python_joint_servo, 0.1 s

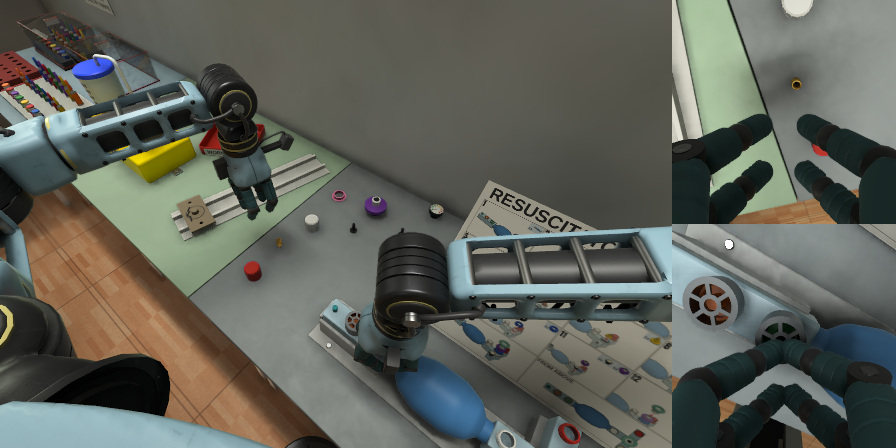R joints 97 10 -106 117 -92 73 2, 293 34 97, 2 1 -100, 25 -97 -1, 0, tips 18 -5 129, 19 5 129, -19 6 132, -19 -5 132. L joints 69 73 -70 107 -96 91 -88, 442 347 132, -1 0 -100, -52 -85 0, 15, tips 19 16 131, 19 -15 131, -19 -16 131, -19 16 131. Torso joints 670. Base. Camera 119 31 586, 58 27 -77, 42 -91 0
right.servo_j([1.692, 0.172, -1.854, 2.039, -1.600, 1.276, 0.032])
right.gripper.move(0.000)
right.move_thumb(0.018, -0.005, 0.129)
right.move_index(0.019, 0.005, 0.129)
right.move_middle(-0.019, 0.006, 0.132)
right.move_ring(-0.019, -0.005, 0.132)
left.servo_j([1.202, 1.266, -1.230, 1.860, -1.672, 1.594, -1.544])
left.gripper.move(0.015)
left.move_thumb(0.019, 0.016, 0.131)
left.move_index(0.019, -0.015, 0.131)
left.move_middle(-0.019, -0.016, 0.131)
left.move_ring(-0.019, 0.016, 0.131)
torso.move(0.670)
base.move(0.000, 0.000, 0.000)

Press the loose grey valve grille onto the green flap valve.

right.servo_j([1.688, 0.173, -1.844, 2.024, -1.571, 1.283, 0.006])
right.move_thumb(0.018, -0.002, 0.128)
right.move_index(0.019, -0.003, 0.127)
right.move_middle(-0.019, -0.005, 0.126)
right.move_ring(-0.019, 0.005, 0.127)
left.servo_j([1.205, 1.265, -1.229, 1.858, -1.670, 1.597, -1.546])
left.move_index(0.019, -0.016, 0.131)
torso.move(0.669)
